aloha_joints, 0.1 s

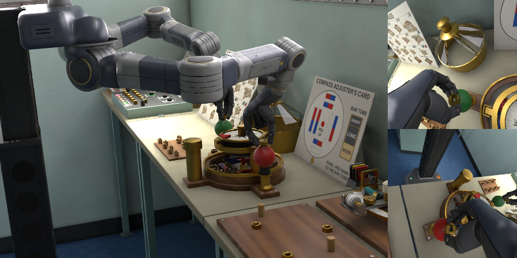R joints 44 87 -86 67 110 -99 -104, 499 -254 153, 13 -17 -98, -62 75 -21, 21, tips 15 29 124, 24 64 125, 6 65 125, -10 40 63, -21 39 57. L joints 16 99 -100 89 78 -92 120, 495 62 151, -14 -16 -98, -66 -72 22, 20, tips 16 -30 124, 24 -65 125, 6 -65 125, -10 -40 63, -21 -40 57. Torso joints 613. Base. Camera -53 -1599 588, 25 93 -26, 96 -28 -6
[0.279, 1.734, -1.754, 1.552, 1.361, -1.601, 2.097, 0.21, 0.016, -0.030, 0.124, 0.024, -0.065, 0.125, 0.006, -0.065, 0.125, -0.010, -0.040, 0.063, -0.021, -0.040, 0.057, 0.763, 1.522, -1.506, 1.171, 1.916, -1.727, -1.812, 0.21, 0.015, 0.029, 0.124, 0.024, 0.064, 0.125, 0.006, 0.065, 0.125, -0.010, 0.040, 0.063, -0.021, 0.039, 0.057, 0.613, 0.000, 0.000, 0.000]

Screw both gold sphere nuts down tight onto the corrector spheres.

[0.381, 1.745, -1.747, 1.653, 1.288, -1.409, 1.675, 0.05, 0.017, -0.046, 0.119, 0.023, -0.057, 0.123, 0.006, -0.057, 0.122, -0.010, -0.040, 0.061, -0.021, -0.039, 0.056, 0.869, 1.506, -1.491, 1.276, 1.912, -1.550, -1.390, 0.06, 0.016, 0.043, 0.121, 0.022, 0.057, 0.123, 0.006, 0.058, 0.123, -0.010, 0.040, 0.061, -0.021, 0.039, 0.056, 0.613, 0.000, 0.000, 0.000]
